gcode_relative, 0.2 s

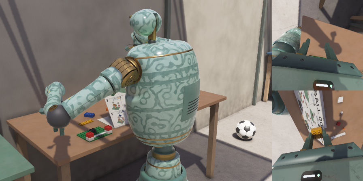R 409 -366 317, 0 0 -100, 97 -24 0, 31. L 416 324 111, -1 1 -100, 98 -18 -1, 51. Base. Camera -646 1155 692, 55 -78 -28, -82 -57 -1

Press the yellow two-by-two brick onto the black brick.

T1 G91 G1 X-12.9 Y45.1 Z-0.3 A0.0 B0.0 C0.0 S21.5
T2 G91 G1 X0.4 Y0.0 Z0.5
